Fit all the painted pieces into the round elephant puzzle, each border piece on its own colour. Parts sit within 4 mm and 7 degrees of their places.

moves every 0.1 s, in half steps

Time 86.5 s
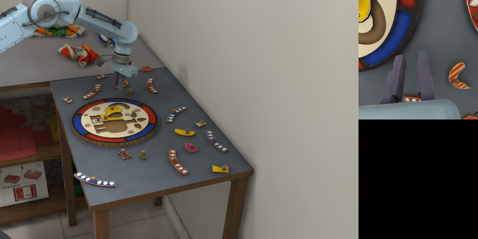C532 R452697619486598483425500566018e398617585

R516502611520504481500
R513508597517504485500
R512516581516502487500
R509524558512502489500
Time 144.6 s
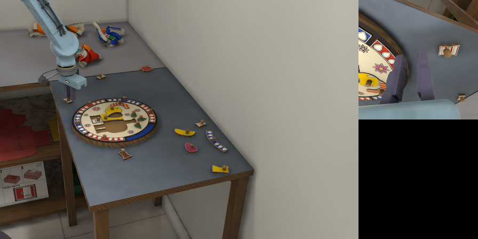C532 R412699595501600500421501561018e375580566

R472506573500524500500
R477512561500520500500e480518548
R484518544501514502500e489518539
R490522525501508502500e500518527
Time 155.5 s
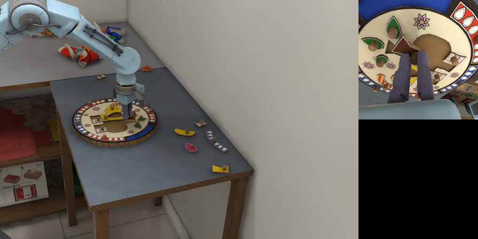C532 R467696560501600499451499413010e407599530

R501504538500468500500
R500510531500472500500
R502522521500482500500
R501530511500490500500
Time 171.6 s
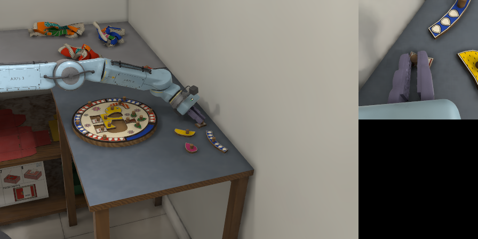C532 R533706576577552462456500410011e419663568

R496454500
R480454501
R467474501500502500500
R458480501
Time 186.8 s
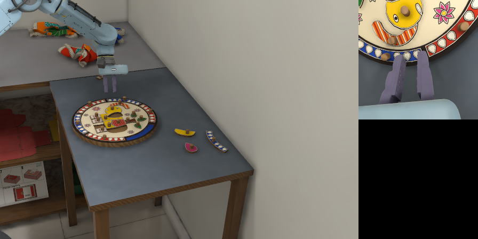C532 R445697607510587451402501482018e382609595

R464500610531520504500
R467500608531520504500
R465502612531520504500e493516517
R466500609532520502500
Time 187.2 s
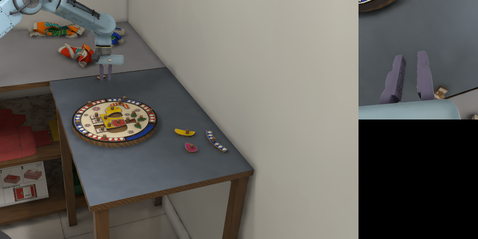C532 R437697631501596472400501497018e381612598

R466502609531520500500
R469502603530518498500
R471508593528516497500
R475516575521514498500
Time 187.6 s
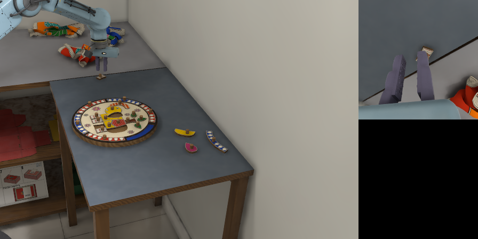C532 R430698653500600493401501510018e379615601

R484526553515510499500
R491530531511506499500
R496520513
R499510503
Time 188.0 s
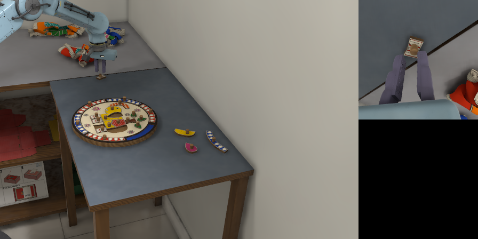C532 R428703659501600500401501514018e378619604

hold
R502500499
hold
hold
R500516500
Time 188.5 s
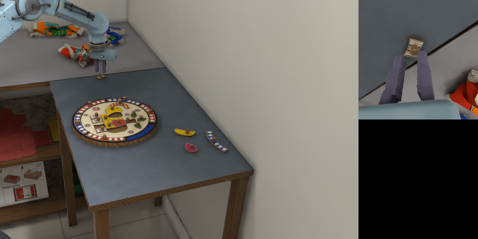C532 R429703659501600500401501514018e379619604

R500528500501500502500
R500526500
R500514500
hold
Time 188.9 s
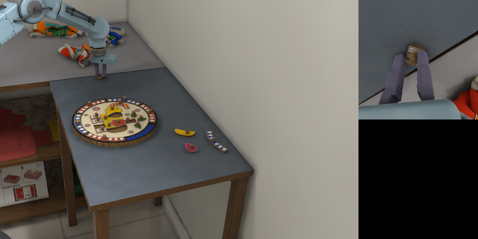C532 R429708659500600500401500514018e380622604

R500502500
R500500500500500500482
hold
hold
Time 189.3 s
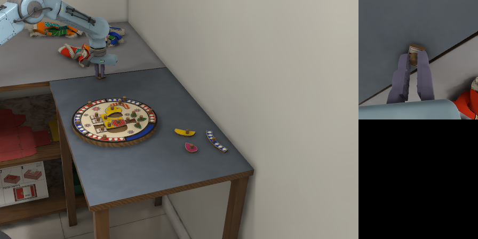C532 R429708659500600500401500514011e380622604

hold
hold
hold
R500474500
R501450497500502500500
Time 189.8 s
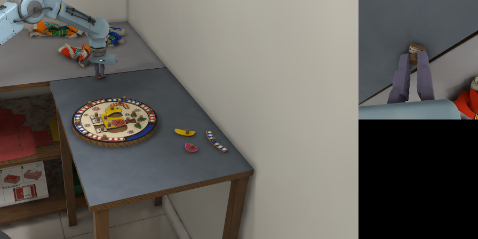C532 R429706659500600500401500514011e379621604

R504442487500516500500
R505454475498530501500
R506474468498536501500
R505492466500536500500
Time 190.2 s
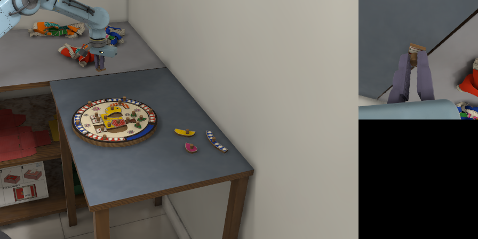C532 R429696654499600500405500532011e378613601

R507500465500538500500
R507500465498538501500
R505500466498538501500
R505500466500538500500e487486497
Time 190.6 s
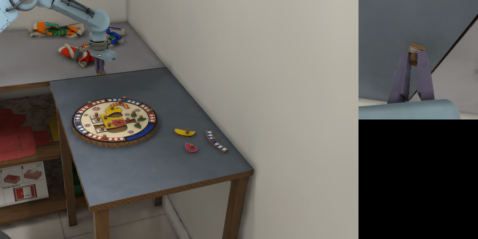C532 R431696647499600500419499558011e377609599

R507500465499538498500e487486497
R507500465499538498500e493486495
R507500465500538500500
R507500465498538501500
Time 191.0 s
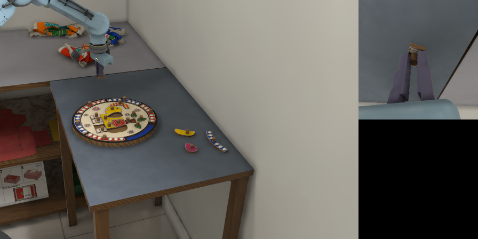C532 R432696639500600500439500579011e375606598

R507500465498538501500
R507500465500538500500
R507500465500538500500
R507500465500538500500
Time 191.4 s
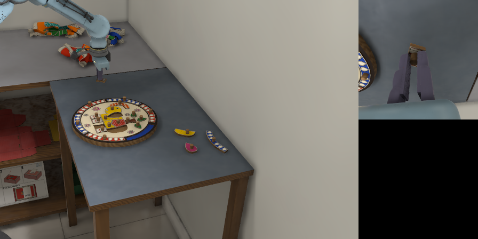C532 R434696631499600500464500593011e374603596

R507500465500538500500
R507500465500536500500
R509500464500538500500
R508500462500538500500
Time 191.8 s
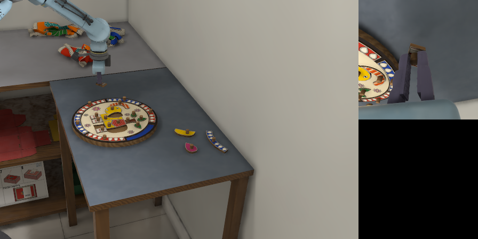C532 R436696624499600501493499600011e374601595

R507500465500538500500
R507500465498538501500
R509500464498538501500
R508500462500538500500e496498502
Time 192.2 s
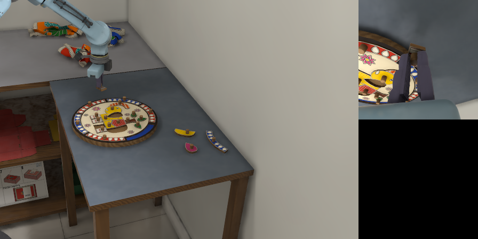C532 R437696616499600501521500598011e374600594

R508500462500538500500
R506500463500538500500
R508500462500538500500
R508500462500538500500
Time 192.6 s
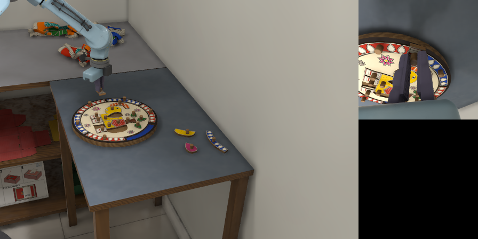C532 R439696608500600501548499588011e373600594

R508500462500540500500
R508500462500538500500
R506500463500538500500
R508500462500538500500
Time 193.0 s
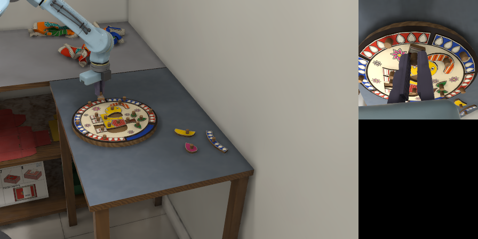C532 R441696599500600502572499570011e374599593

R506500463500538500500
R508502462500538500500
R508500462498538501500
R506500463498538501500
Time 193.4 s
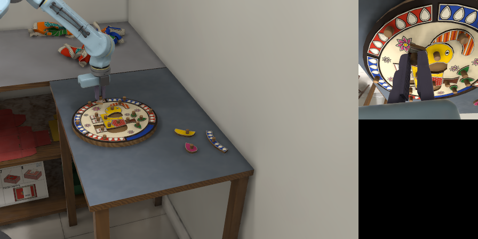C532 R442696591500600502589499546011e375600593

R505500462499538498500
R506500463499538498500
R506500463500538500500
R506500463500538500500e506510504
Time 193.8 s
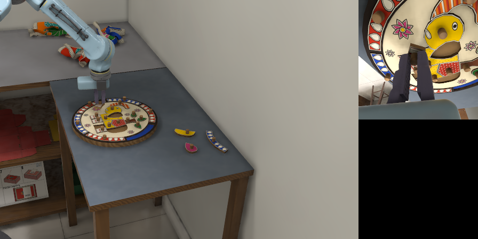C532 R443696583501600501598499518011e376601593

R507500461500538500500e506510504
R506500463500538500500e508510503
R507500461500538500500
R506500463500538500500
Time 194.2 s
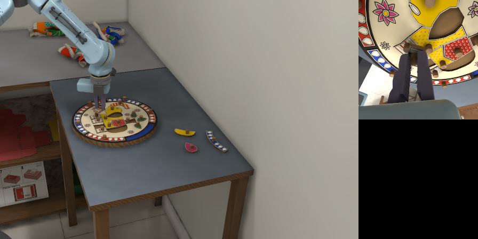C532 R445696575501600501599499489011e378603593

R506500463500538500500
R505500462499538498500
R505500462499538498500
R504502464500536500500
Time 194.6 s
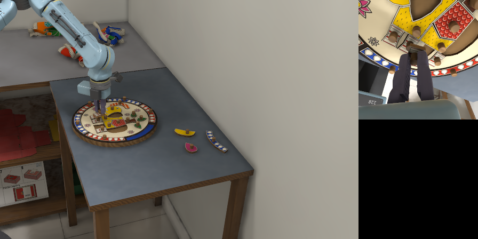C532 R446696566502600501592498461011e380605593

R504504469500532500500
R503510471500528500500
R502520481500518500500
R501528488500510500500
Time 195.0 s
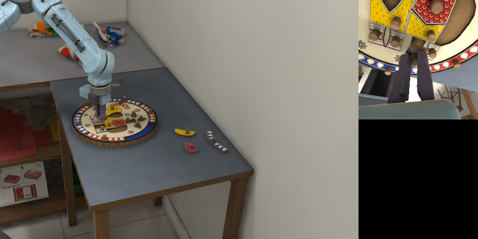C532 R447699561502600501582498443011e383608593

R500520496
R500510500
R501502502500500500500
hold
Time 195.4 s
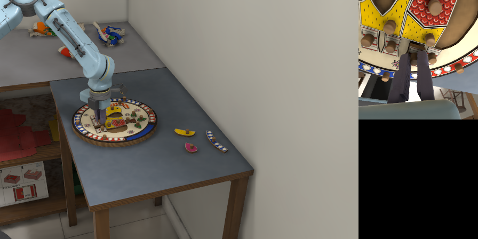C532 R447702560502600500581498442011e384610593

R500500500
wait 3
R500502500
R501504502
R501510502
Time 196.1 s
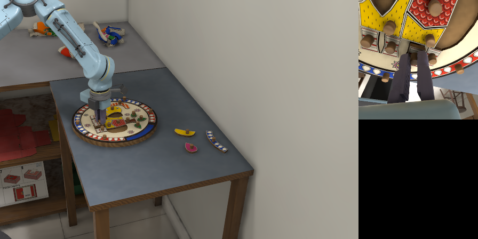C532 R447702560502600500581498442011e384610593

R500512500
R502510499
R502506499
hold
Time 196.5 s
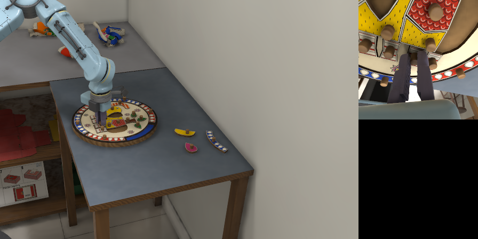C532 R447704560502600500581498442011e385611594

hold
hold
R499500498500500500510
R499500498500500500507
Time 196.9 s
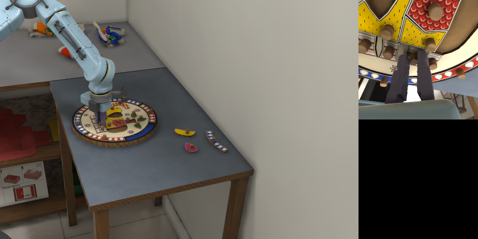C532 R447704560502600500581498442017e385611594

R500500500
hold
hold
hold
R502484499
